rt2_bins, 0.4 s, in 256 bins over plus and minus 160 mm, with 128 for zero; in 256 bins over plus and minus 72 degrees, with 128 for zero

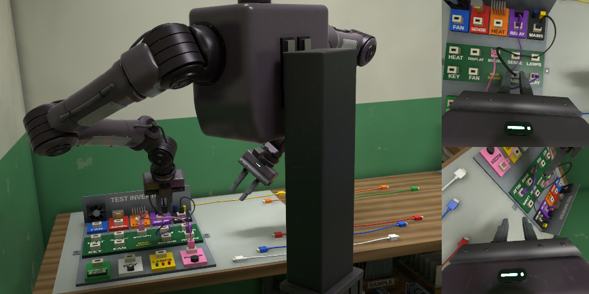R 284 -191 981, 48 42 -77, 81 14 58, 30. L 417 -15 965, 38 -27 -88, -58 -82 0, 17. Base. Camera -612 840 1442, 66 -71 -23, -74 -67 -5

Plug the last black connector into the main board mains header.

0 113 118 113 95 127 171 186 128 128 91 128 128 128 255 128 128 128
